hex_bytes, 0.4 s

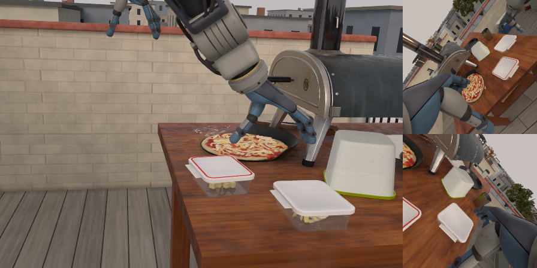R 128 195 682, 0 100 8, 98 -2 19, 81, tips 11 -25 95, 18 104 95, 4 105 96, -10 105 93. L -150 31 935, 0 100 0, -98 0 -18, 81, tips 13 10 103, 18 -89 104, 3 -89 105, -11 -90 102. Camera 345, 1 26 96, 100 -5 0

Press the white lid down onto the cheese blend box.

7953EB68280080080101C8027D77D38018237D98008277E47FF8267D78017FF800800800801000800800800800800800800800800800800800
